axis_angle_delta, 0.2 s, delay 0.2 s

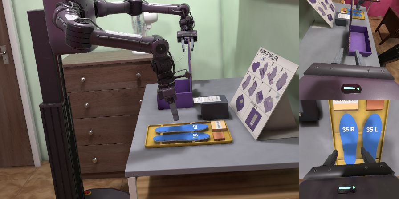R 502 -401 78, 18 0 -98, 5 -100 1, 74. L 587 245 225, -3 -81 -59, -100 1 3, 36. Base. Camera 523 -1803 567, -8 95 -29, 99 6 -9

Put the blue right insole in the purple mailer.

right position: 0.0 -0.1 -1.9; rotation: 0.45 0.15 -0.88 1.1
left position: 0.0 0.0 -0.1
base: 0.0 0.0 0.0
